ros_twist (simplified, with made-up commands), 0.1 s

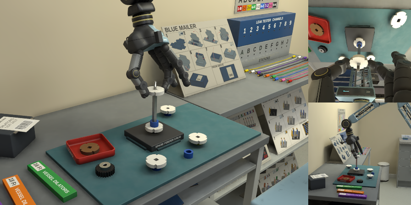R 639 35 172, -33 1 -94, -2 -100 0, 48, tips 0 -39 176, 30 98 176, 0 32 177, -30 95 176. Camera -60 639 505, 70 -60 -38, -65 -76 2

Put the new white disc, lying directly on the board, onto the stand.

twist: {linear: {x: 0.005, y: 0.004, z: -0.122}, angular: {x: 0.00, y: 0.00, z: 0.00}}
gripper: {position: 0.033}
thumb: {thumb_x: 0.000, thumb_y: 0.000, thumb_z: 0.000}
index: {index_x: 0.000, index_y: 0.000, index_z: 0.000}
middle: {middle_x: 0.000, middle_y: 0.000, middle_z: 0.000}
ring: {ring_x: 0.000, ring_y: 0.000, ring_z: 0.000}
